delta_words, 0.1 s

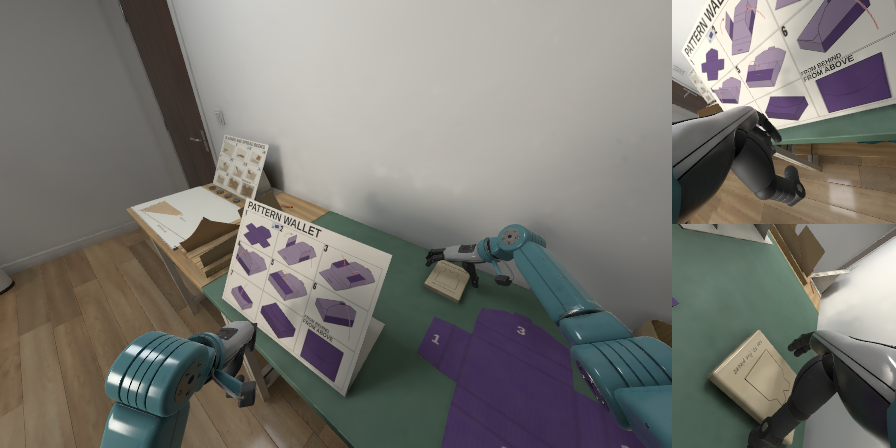R 353 501 498, 11 98 17, -77 -3 64, 96, tips 15 -21 118, 21 116 118, 4 117 118. L -173 465 217, 0 100 -4, -1 -4 -100, 28, tips 16 -18 106, 16 -77 108, 6 -44 74. Base. Camera 1383, 0 54 84, 100 0 0

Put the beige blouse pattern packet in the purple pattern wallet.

R down 14 tipaway 0t500505502i500498502m500498501 L right 0 open 1t499500500i501500500m500500500 B500500500
